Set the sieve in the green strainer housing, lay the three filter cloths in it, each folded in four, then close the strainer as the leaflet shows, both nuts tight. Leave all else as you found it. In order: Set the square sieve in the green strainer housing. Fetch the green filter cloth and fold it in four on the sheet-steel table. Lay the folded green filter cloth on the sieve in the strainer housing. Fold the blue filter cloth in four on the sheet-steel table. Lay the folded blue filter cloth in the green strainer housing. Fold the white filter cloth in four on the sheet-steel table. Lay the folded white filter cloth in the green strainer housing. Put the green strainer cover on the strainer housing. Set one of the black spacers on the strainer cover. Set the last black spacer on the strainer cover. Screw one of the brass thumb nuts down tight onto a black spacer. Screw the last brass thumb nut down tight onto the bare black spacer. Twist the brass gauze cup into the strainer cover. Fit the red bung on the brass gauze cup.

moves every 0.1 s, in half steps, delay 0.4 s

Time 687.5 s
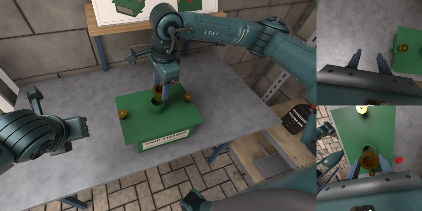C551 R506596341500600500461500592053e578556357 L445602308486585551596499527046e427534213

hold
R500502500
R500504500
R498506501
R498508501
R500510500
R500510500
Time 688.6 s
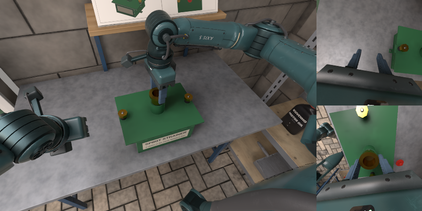C551 R504599340500600500461500592053e576557357 L445602308486585551596499527046e427534213

R500510500
R500510500
R500510500
R500510500
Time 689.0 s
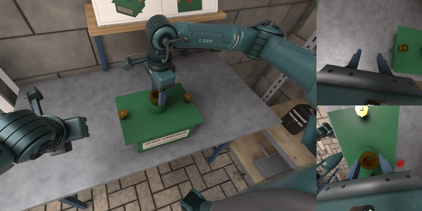C551 R504601341500600500460500592053e576558357 L445602308486585551596499527046e427534213

R500510500
R500508500
R500508500
R500510500
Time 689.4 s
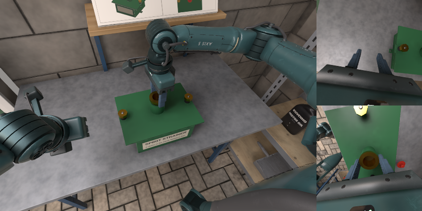C551 R504604341500600500460500592053e577559356 L445602308486585551596499527046e427534213

R500512500
R500500500
hold
hold
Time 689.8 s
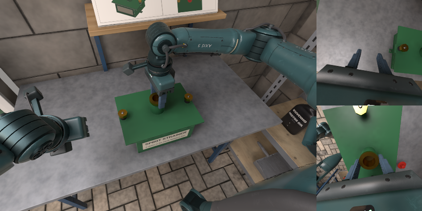C551 R504605341500600500460500592053e577560356 L445602308486585551596499527046e427534213

hold
hold
hold
R500502500
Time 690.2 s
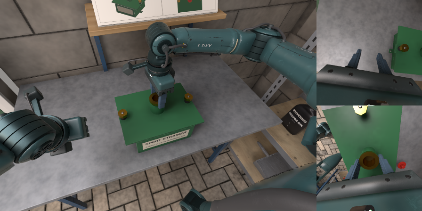C551 R504605341500600500460500592053e577560356 L445602308486585551596499527046e427534213

R500504500500498500500
hold
R500508500
R500510500499500498500
hold
R500512500
R500514500
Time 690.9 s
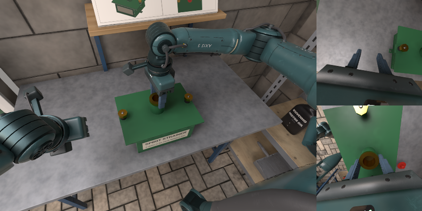C551 R504605341500600500460500592053e577560356 L445602308486585551596499527046e427534213

R500516500
R500518500
R500520500
R500522500
R500524500
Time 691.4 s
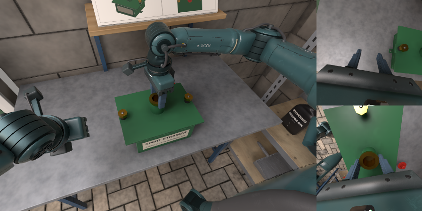C551 R504605341500600499460501591053e577560356 L445602308486585551596499527046e427534213

R500526500
R500528500
R500530500
hold
R499502503500500500500
R500502500502500499500
R500502500
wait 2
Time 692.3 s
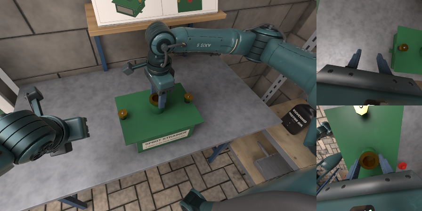C551 R504605341500600498459502591053e577560356 L445602308486585551596499527046e427534213

hold
R500502500501500502500 L500502500
R500506500503502501500
R500512500503502501500
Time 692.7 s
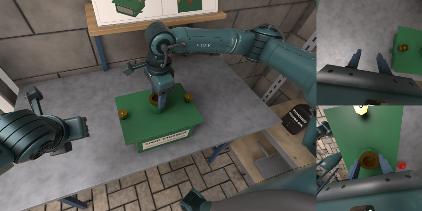C551 R504605341501600499459501591053e576560356 L445602308486585551596499527046e427534213

R500520500503500501500
R500526500
R500532500
R500536500
R500540500
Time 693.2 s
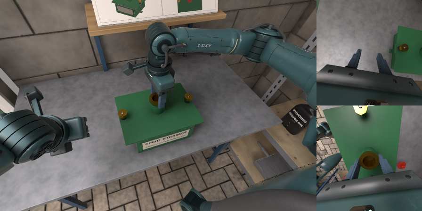C551 R504605341500600500460500592053e577560356 L445602308486585551596499527046e427534213

R500542500
hold
R500544500504502500500
hold
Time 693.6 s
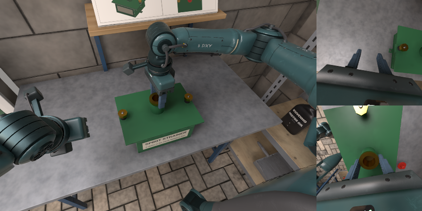C551 R504605341499600499460500592053e577560356 L445602308486585551596499527046e427534213

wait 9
R500542500
hold
R500540500
hold
hold
R500534500
R500528500
R500522500
R500516500
R500512500
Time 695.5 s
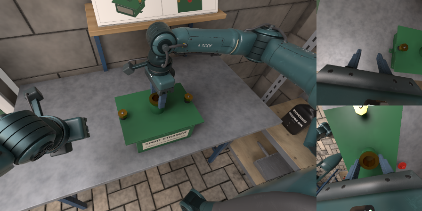C551 R504605341499600499460501592053e577560356 L445602308486585551596500527046e427534213

R500510500
R500506500
hold
hold
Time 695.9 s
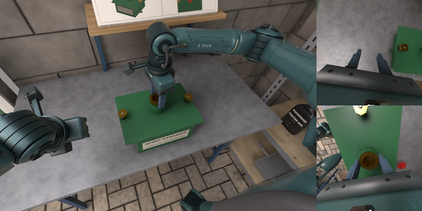C551 R504605341499600500460500592053e577560356 L445602308486585551596499527046e427534213

R500504500500508500500
R500506500500516500500
R500506500500522500500
R500504500500528500500
R497504499500536500500
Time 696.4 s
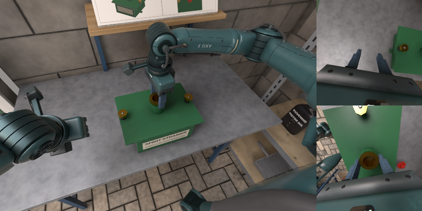C551 R504605341499600501460499592053e577560356 L445602308486585551596499527046e427534213

R497504499500544500500
R500504500502554499500
R500500500500564500500
R500500500500566500500
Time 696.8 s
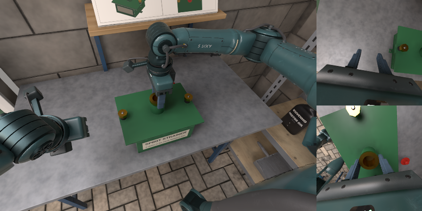C551 R505605341500600500473500596053e577560356 L445602308486585551596499527046e427534213

R500500500500566500500
R500500500500568500500
R500500500500568500500
R500500500500568500500
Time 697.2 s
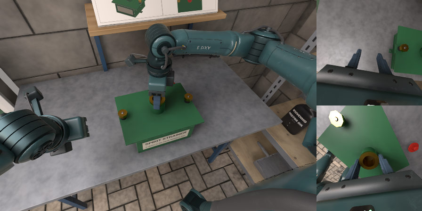C551 R504606341500600501510499600053e576562356 L445602308486585551596499527046e427534213

R500500500500568500500
R500502500500568500500
R500502500500568500500
R500500500500568500500
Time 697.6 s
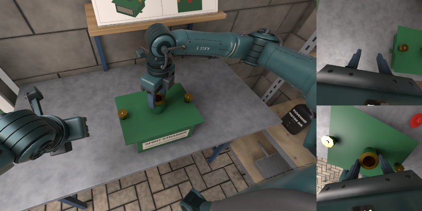C551 R504605341501600501563499578053e576563355 L445602308486585551596499527046e427534213

R500500500500566500500
R500500500500558500500e501494502
R500500500500546500500e502482505
R500500500500526500500
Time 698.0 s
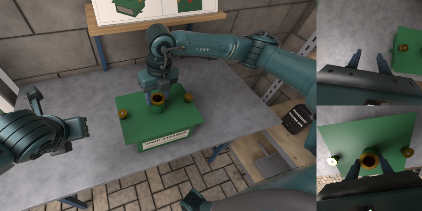C551 R504606341501600501593499536053e576565355 L445602308486585551596499527046e427534213

hold
R500500500
hold
R500500500
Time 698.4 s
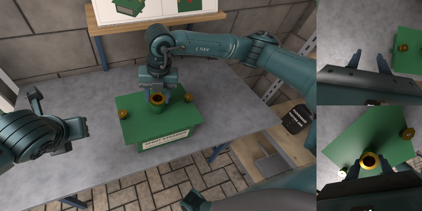C551 R504606341501600500600499492053e576564355 L445602308486585551596499527046e427534213

R500502500
R500504500
R500506500
R500506500
R500508500
R500510500
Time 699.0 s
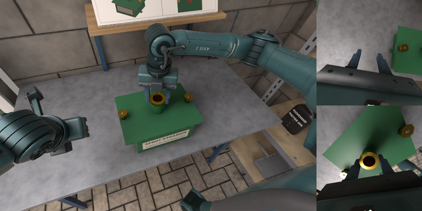C551 R504606341501600500599499489053e576563355 L445602308486585551596499527046e427534213

R500514500
R500516500
R500518500
R500520500
R500522500
R500522500497502499500
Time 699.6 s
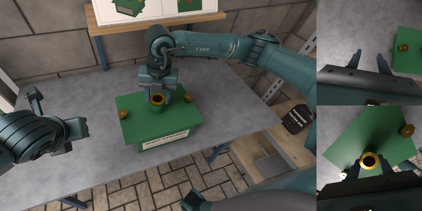C551 R504606341501600501599499489053e576564355 L445602308486585551596499527046e427534213

R500520500
R500520500
R500520500
R500520500
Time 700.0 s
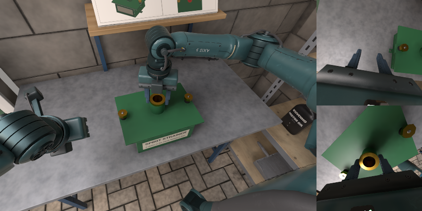C551 R504607341501600501599499489053e576564355 L445602308486585551596499527046e427534213

hold
hold
R500516500
hold
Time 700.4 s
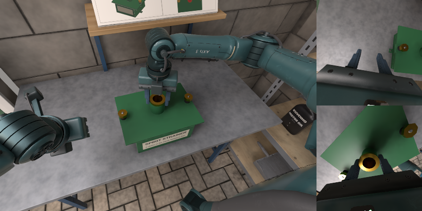C551 R504608341501600500599499488053e576565355 L445602308486585551596499527046e427534213

hold
R500512500
R500508500
R500504500
R500500500
R500496500
R500494500
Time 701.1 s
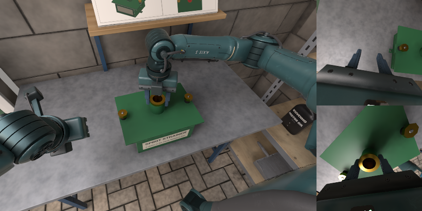C551 R504609341501600500599499488053e576565355 L445602308486585551596499527046e427534213

hold
hold
hold
R500492500
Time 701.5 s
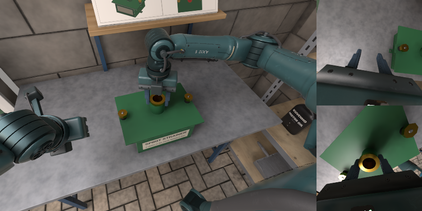C551 R504608341501600500599499488053e576565355 L445602308486585551596499527046e427534213

R500484500
R500478500
R500476500
R500476500
R500482500
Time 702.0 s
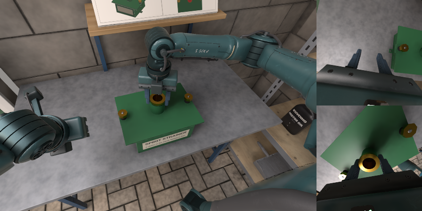C551 R504608341501600500599499488053e576564355 L445602308486585551596499527046e427534213

R500490500
hold
hold
hold
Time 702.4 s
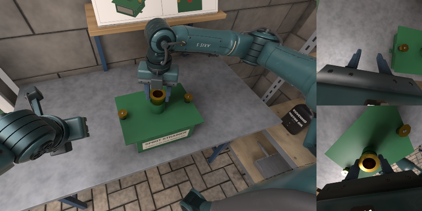C551 R504602341501600500599499488053e575562356 L445602308486585551596499527046e427534213

hold
hold
R500502500
hold
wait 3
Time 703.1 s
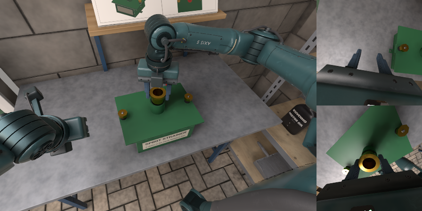C551 R504601341501600500599499488053e575562356 L445602308486585551596499527046e427534213

R502502499
R501504497
R499508498
R500510500
R500512500
R500510500
R500510500
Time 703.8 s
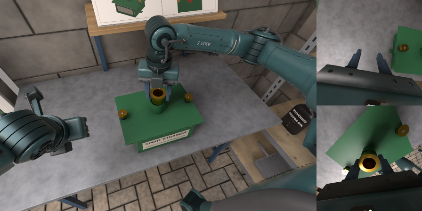C551 R505602340501600500599499488053e576562356 L445602308486585551596499527046e427534213

R500510500
R500512500
R500512500
R500510500
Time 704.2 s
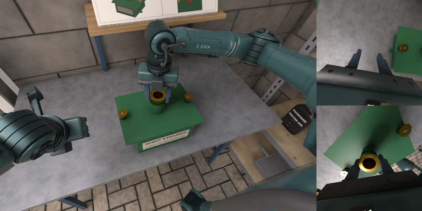C551 R505604340501600500599499488053e576563355 L445602308486585551596499527046e427534213

R500510500
R500510500
R500508500
R500508500
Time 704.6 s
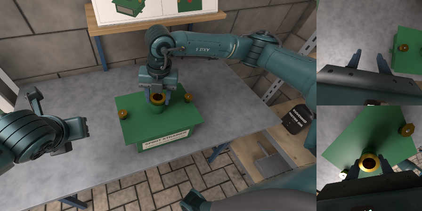C551 R505606340501600500599499488053e576564355 L445602308486585551596499527046e427534213

R500510500
R500514500
R500500500500500500500
hold
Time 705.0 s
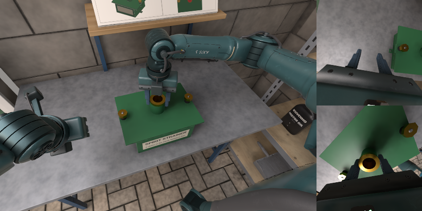C551 R505609340501600500599499488053e576565355 L445602308486585551596499527046e427534213

hold
hold
hold
hold
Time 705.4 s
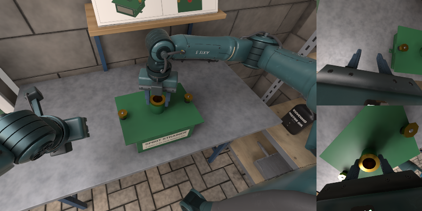C551 R505609340501600500599499488053e577565355 L445602308486585551596499527046e427534213

R500500500500500500510
hold
hold
hold
R500498500
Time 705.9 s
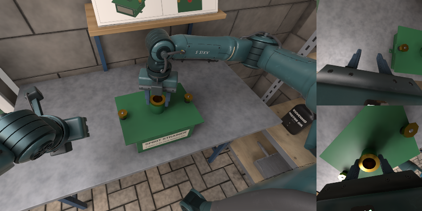C551 R505609340501600500599499488053e577565355 L445602308486585551596499527046e427534213

R500488500
R500474500
R500468500
R500470500
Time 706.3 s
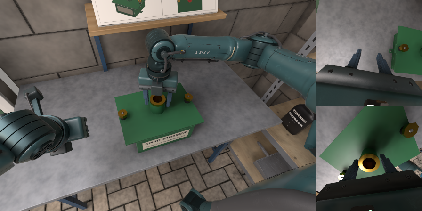C551 R505609340501600500599499488063e577565355 L445602308486585551596499527046e427534213

R500482500500498500500
hold
hold
hold
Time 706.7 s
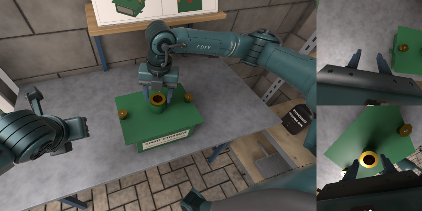C551 R505603340501600500599499488063e576563355 L445602308486585551596499527046e427534213

R500502500500500500473
hold
R500500500
hold
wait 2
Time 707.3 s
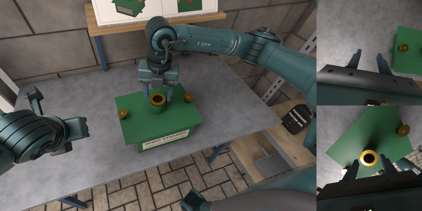C551 R505602340501600500599499489063e576562356 L445602308486585551596499527046e427534213

hold
hold
R500502500
R500506500
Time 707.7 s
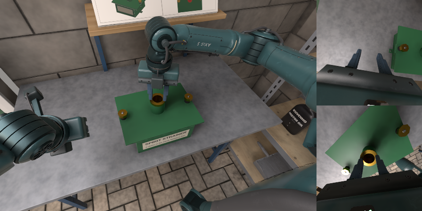C551 R505602340501600500599499489036e576562356 L445602308486585551596499527046e427534213

R500510500
R500510500
R500510500
R500514500
R500518500
R500522500
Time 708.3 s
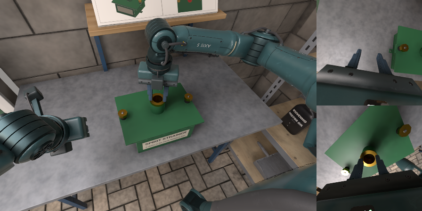C551 R504603340500600500599500489036e576563355 L445602308486585551596499527046e427534213

R500526500
R500530500
R500534500
R501538502
R501542502
R500546500
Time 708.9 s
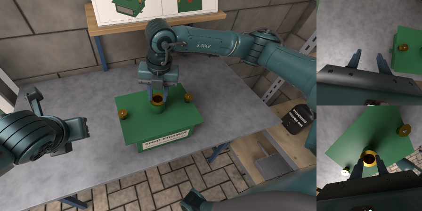C551 R504603340501600500599500489036e576563355 L445602308486585551596499527046e427534213

R499504503
hold
R498504501
hold
hold
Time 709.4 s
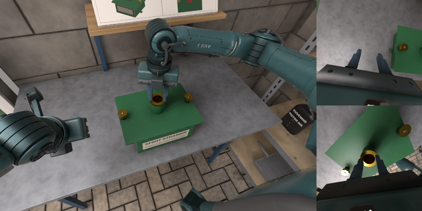C551 R504603340501600500599500489036e576563355 L445602308486585551596499527046e427534213

hold
R502500499 L500502500
R502496499
hold
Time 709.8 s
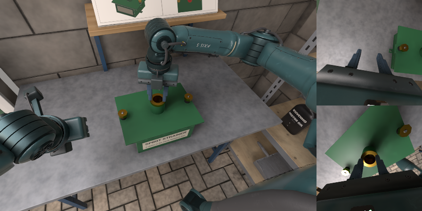C551 R504603341500600500599500489036e575563355 L445602308486585551596499527046e427534213

hold
hold
R500500500500500500528
hold
hold
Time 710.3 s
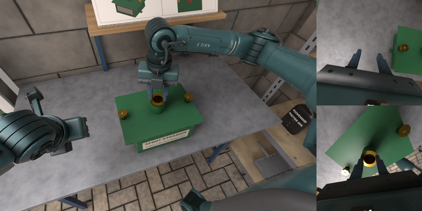C551 R504602340501600500599499489036e576563355 L445602308486585551596499527046e427534213

hold
hold
hold
hold
R502510499501500502500
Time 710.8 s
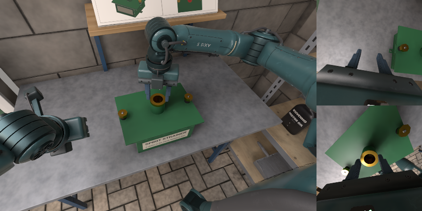C551 R504602340501600500599499489051e576563355 L445602308486585551596499527046e427534213

R502520499
R502516499
hold
hold
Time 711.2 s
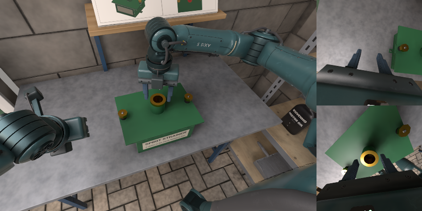C551 R504602340500600500599500489064e576563355 L445602308486585551596499527046e427534213

hold
R500500500500502500460
R500500500500502500460
R499500498500500500460
R499500498500500500460
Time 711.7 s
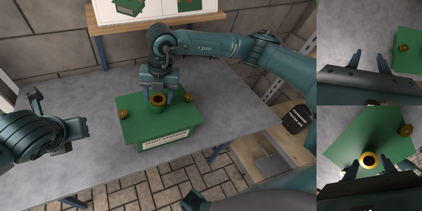C551 R505605340500600500599500489064e577564355 L445602308486585551596499527046e427534213

R500500500500500500490
R500500500500500500490
R500500500500500500490
hold
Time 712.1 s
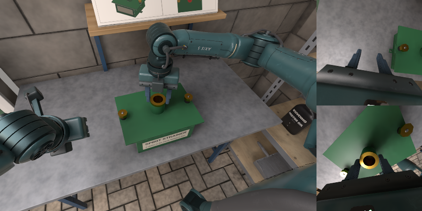C551 R505605340500600500599500488053e577564355 L445602308486585551596499527046e427534213

hold
hold
hold
R501498502
R499496503
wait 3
R500502500
R500504500
hold
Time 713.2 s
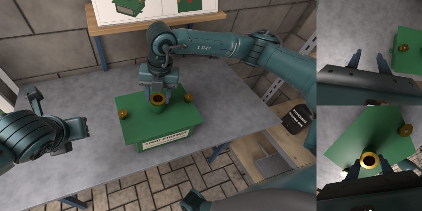C551 R505605340500600500599500488053e576564355 L445602308486585551596499527046e427534213

hold
hold
R500500500500500500510
hold
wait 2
